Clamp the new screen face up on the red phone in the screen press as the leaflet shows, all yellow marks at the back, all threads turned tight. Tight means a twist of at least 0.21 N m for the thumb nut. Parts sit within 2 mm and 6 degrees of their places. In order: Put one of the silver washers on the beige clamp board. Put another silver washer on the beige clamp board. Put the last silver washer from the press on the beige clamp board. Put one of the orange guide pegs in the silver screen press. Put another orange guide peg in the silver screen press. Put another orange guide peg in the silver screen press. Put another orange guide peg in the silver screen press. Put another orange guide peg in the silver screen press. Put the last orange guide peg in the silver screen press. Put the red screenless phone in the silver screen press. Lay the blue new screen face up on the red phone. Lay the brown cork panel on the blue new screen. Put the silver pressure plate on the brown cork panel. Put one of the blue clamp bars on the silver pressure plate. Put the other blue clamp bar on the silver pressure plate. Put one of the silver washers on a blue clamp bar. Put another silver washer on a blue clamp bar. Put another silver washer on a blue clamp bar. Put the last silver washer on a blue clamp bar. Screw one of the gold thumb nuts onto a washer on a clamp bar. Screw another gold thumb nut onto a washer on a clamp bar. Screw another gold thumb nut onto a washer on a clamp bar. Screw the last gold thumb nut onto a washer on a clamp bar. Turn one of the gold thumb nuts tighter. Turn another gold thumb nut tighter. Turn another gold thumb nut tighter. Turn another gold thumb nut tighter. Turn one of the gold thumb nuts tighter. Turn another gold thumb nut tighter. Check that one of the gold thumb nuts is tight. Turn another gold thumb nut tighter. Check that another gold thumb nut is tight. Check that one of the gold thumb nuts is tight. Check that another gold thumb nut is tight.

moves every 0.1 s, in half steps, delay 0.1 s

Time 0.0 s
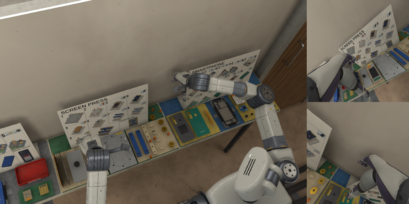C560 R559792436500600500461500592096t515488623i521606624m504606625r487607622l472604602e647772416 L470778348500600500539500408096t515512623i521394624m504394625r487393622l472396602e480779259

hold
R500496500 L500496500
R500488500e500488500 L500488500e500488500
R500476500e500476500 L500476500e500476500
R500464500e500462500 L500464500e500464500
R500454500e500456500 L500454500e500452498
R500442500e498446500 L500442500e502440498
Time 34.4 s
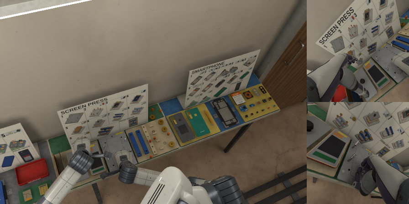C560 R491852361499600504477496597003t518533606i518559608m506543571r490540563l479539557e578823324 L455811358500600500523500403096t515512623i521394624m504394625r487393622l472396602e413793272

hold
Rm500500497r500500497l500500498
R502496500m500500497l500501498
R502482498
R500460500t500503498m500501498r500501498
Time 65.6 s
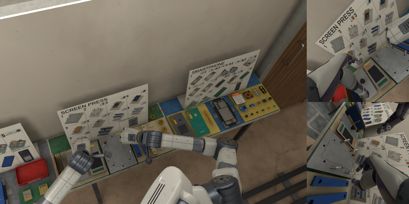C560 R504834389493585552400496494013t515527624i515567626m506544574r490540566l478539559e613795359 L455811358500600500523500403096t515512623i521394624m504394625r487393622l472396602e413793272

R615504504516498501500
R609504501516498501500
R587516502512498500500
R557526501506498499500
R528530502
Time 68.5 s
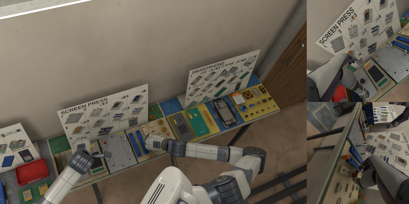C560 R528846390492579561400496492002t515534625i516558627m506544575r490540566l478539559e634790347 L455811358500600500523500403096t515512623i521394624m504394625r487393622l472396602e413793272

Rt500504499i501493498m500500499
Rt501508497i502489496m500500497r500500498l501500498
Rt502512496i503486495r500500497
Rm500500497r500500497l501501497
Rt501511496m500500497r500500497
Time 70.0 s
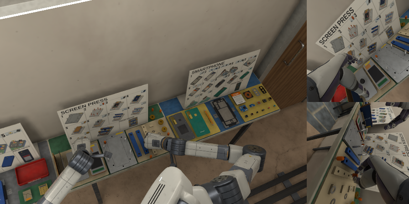C560 R523841390490579561401496489001t515534624i516556626m506545563r490542556l478541551e631789351 L456811358500600500523500403096t515512623i521394624m504394625r487393622l472396602e413793272

R397472514500478500500t502512497r499502499l500501500
R388470514500478500500
R388468514500478500500
R390468515500478500500
R390470515500476500500
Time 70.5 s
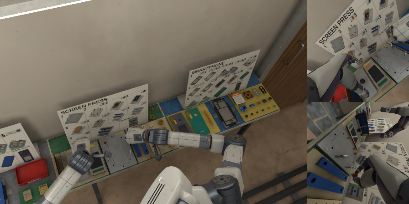C560 R497834394480579558404497471001t515534624i516556626m506545563r490543556l478542551e610790364 L455811358500600500523500403096t515512623i521394624m504394625r487393622l472396602e413793272

R394488515500478500500e405478548
R405510513500480500500
R436538508500486502500
R471554503
R498552500
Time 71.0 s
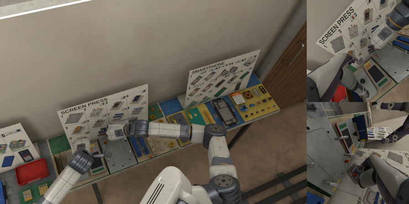C560 R478838396472579555409497458001t515534624i516556626m506545563r490543556l478542551e593788371 L455811358500600500523500403096t515512623i521394624m504394625r487393622l472396602e413793272

R504534501
R502518498
R500510500
R498506500
hold
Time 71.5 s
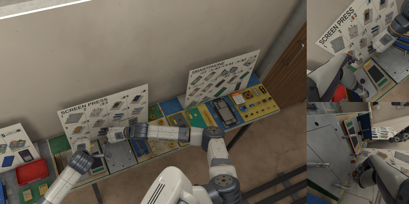C560 R478843396472579555409496458001t515534624i516556626m506545563r490543556l478542551e592790369 L455811358500600500523500403096t515512623i521394624m504394625r487393622l472396602e413793272

hold
hold
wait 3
R500504500
R502510500t503512496
R502512500
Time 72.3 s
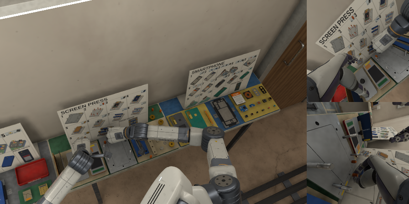C560 R478844396472579555409496458001t515534624i516556626m506545563r490543556l478542551e592790369 L455811358500600500523500403096t515512623i521394624m504394625r487393622l472396602e413793272

R500510500
hold
hold
hold
hold
R500502500
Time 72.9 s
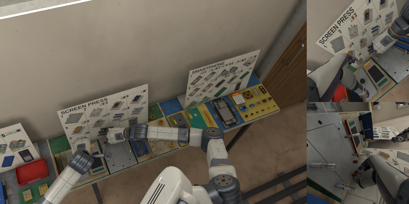C560 R478846396472579555409496458001t515534624i516556626m506545563r490543556l478542551e592791369 L455811358500600500523500403096t515512623i521394624m504394625r487393622l472396602e413793272

R500504500
R500508500
R500510500
hold
hold
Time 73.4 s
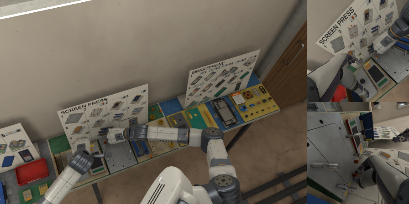C560 R478847396472579555409496458001t515534624i516556626m506545563r490543556l478542551e591791369 L455811358500600500523500403096t515512623i521394624m504394625r487393622l472396602e413793272

hold
Rt501506498i501494498
Rt500499500i500499500
Rt500498500i500502500
Rt500496500i499504500
Rt500494500i499509499m500500502r500499502l500499501
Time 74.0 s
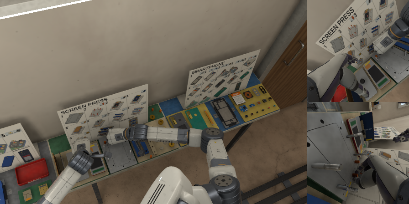C560 R478847396472579555409496458005t515532624i516558626m506545563r490543556l478542551e592791369 L455811358500600500523500403096t515512623i521394624m504394625r487393622l472396602e413793272

Rm500497504r501496503l501498505
Rt500499500i499504499m500499505r500499505l500499503
Rm500499507r500499503l501498505
Rt500502500i500499500m500500506r500500506l501499504
Rm500500505
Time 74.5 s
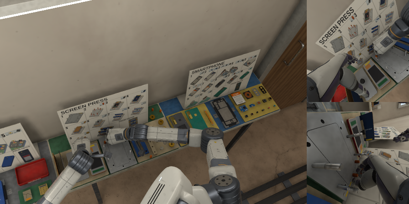C560 R478847396472579555409496458011t515529624i515565625m506543571r490540562l479539557e592791369 L455811358500600500523500403096t515512623i521394624m504394625r487393622l472396602e413793272

Rr500500504
Rm500500502l500500501
hold
R500498500t500498500i500502500
R500490500m500501501l500500501
R500474500t500498500
R502448500
